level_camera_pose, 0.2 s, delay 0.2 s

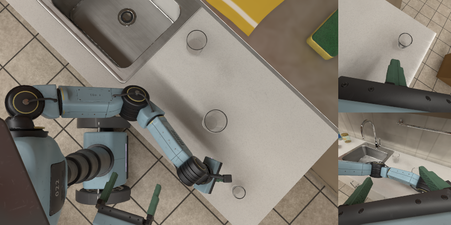R -85 698 -122, 30 42 86, 95 -25 -21, 110. L 185 996 -154, 56 80 -22, -38 0 -93, 0. Camera 1112, 0 100 8, 100 0 0
R479674220530542586595475479110 L546749211556580478462500407000

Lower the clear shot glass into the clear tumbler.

R479675219 L560750200559576474459500409000
